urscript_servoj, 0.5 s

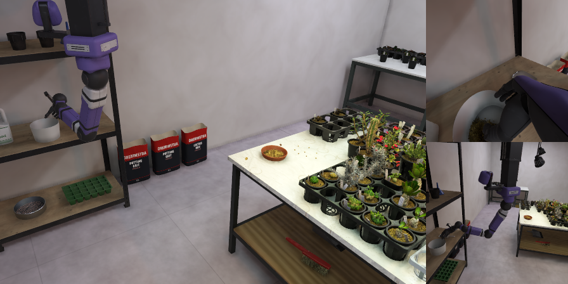R joints 26 20 94 22 -64 59, 574 -316 106, 72 15 -68, 3 -98 -19, 58, tips 15 11 122, 22 84 123, 4 85 123, -13 84 119, -28 84 106. Torso joints 171. Base. Camera -886 1313 941, 22 -86 -46, -97 -25 2
servoj([0.4548, 0.3571, 1.6341, 0.3768, -1.1215, 1.0286])
rq_move(96)
set_thumb([0.015, 0.011, 0.122])
set_index([0.022, 0.084, 0.123])
set_middle([0.004, 0.085, 0.123])
set_ring([-0.013, 0.084, 0.119])
set_little([-0.028, 0.084, 0.106])
set_torso([0.171])
set_base([0.000, 0.000, 0.0000])

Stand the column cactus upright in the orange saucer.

servoj([0.2732, 0.1349, 2.0291, 0.5148, -1.1686, 0.8152])
rq_move(92)
set_thumb([0.015, 0.010, 0.122])
set_index([0.021, 0.085, 0.123])
set_middle([0.004, 0.086, 0.123])
set_ring([-0.013, 0.085, 0.119])
set_little([-0.028, 0.087, 0.105])
set_base([0.000, 0.000, 0.0001])
